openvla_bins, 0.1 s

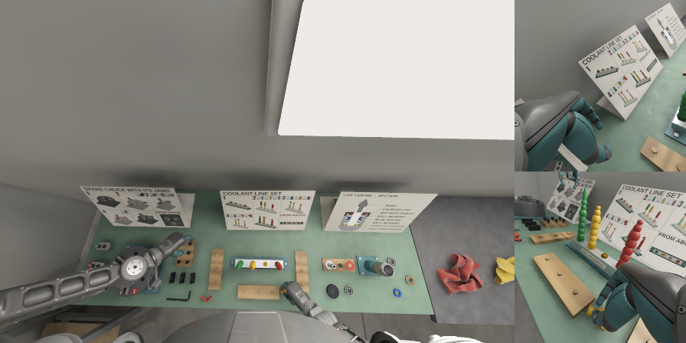R 130 570 814, -31 48 82, -43 -84 33, 1, tips 16 35 123, 16 59 124, 6 43 73, -10 40 65. L -293 315 726, 18 45 87, -47 82 -33, 18, tips 15 -23 124, 15 -70 126, 6 -43 74, -10 -41 66. Base. Head 0 69. Camera 1816, 0 -36 -93

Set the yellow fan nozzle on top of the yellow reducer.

127 130 132 128 128 128 16 127 123 129 127 132 129 128 128 128 128 128 129 128 128 128 128 128 128 49 128 128 128 128 128 128 128 128 128 128 128 128 128 128 128 128 128
